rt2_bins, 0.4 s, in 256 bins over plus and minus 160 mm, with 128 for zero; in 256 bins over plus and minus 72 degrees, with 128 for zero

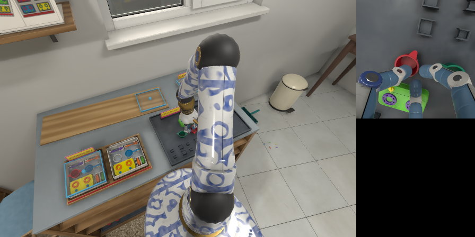R 430 -166 44, -5 -14 -99, 35 92 -15, 14, tips 0 -15 147, 13 7 147, -13 8 146. Base. Camera 7 118 781, 55 -27 -79, -44 -90 0

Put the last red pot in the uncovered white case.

0 128 128 119 128 128 128 231 128 128 128 128 128 128 128 128 128 128 128 128
